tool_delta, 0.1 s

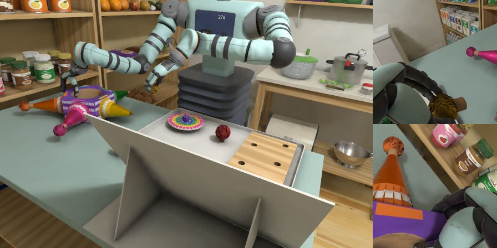R -459 393 994, 0 100 0, -92 0 39, 36, tips 13 14 104, 18 62 105, 3 63 105. L -100 288 841, -40 89 22, 48 0 88, 34, tips 12 -14 104, 18 -60 105, 4 -62 106. Base. Camera 470, 3 45 89, 100 -6 0

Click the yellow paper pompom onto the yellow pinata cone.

R500500501500500500485t502507499i499495499m500499500 L495515514498515490485t500493499i500503499m500503499
